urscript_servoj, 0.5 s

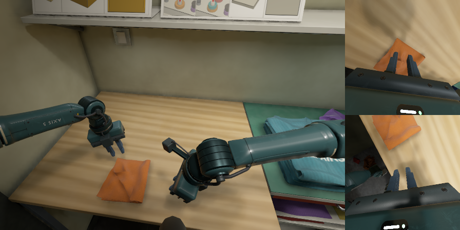R joints 79 32 -102 125 -125 63 33, 357 -8 933, 23 34 -91, 92 -39 8, 19. L joints 73 42 -91 81 -93 70 55, 516 208 879, 0 -17 -99, 27 -95 16, 25. Torso joints 456. Base. Head 0 40. Camera 114 0 1393, 77 0 -64, 0 -100 0
servoj([1.3832, 0.5563, -1.7805, 2.1798, -2.1793, 1.0929, 0.5701]) # right
rq_move(212) # right
servoj([1.2787, 0.7256, -1.5900, 1.4212, -1.6245, 1.2229, 0.9578]) # left
rq_move(196) # left
set_torso([0.456])
set_base([0.000, 0.000, 0.0000])
set_head([0.0008, 0.6976])

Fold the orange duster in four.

servoj([1.4799, 0.8412, -1.8008, 2.3435, -2.0525, 1.1515, 0.4805]) # right
rq_move(189) # right
servoj([1.2846, 0.7332, -1.6047, 1.5017, -1.6881, 1.2210, 1.2066]) # left
rq_move(171) # left
set_torso([0.457])
set_head([-0.0005, 0.6961])
